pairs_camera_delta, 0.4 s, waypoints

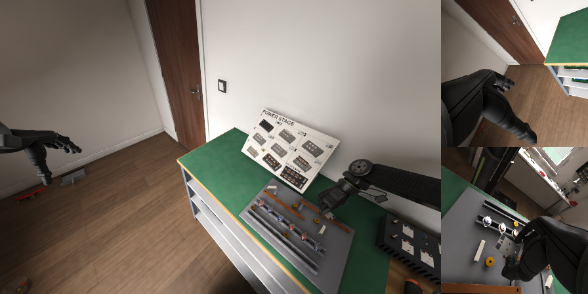R 404 250 568, 0 76 65, -91 27 -32, 15, tips 14 20 91, 14 57 91, 6 38 53, -8 34 48, -18 34 43. L -377 39 352, 0 76 65, 13 64 -75, 81, tips 13 10 103, 18 -89 104, 3 -90 105, -11 -90 102, -24 -88 86. Base. Camera 662, 0 -76 -65

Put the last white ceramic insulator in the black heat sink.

R: position x=+51 y=-6 z=+7 rotation rx=+0.0 ry=+23.2 rz=+19.5 grip=-15 thumb thumb_x=+0 thumb_y=+6 thumb_z=-2 index index_x=+1 index_y=-7 index_z=-2 middle middle_x=+0 middle_y=+0 middle_z=+0 ring ring_x=+0 ring_y=+0 ring_z=+1 little little_x=+0 little_y=+0 little_z=+0 | L: position x=+0 y=+0 z=+0
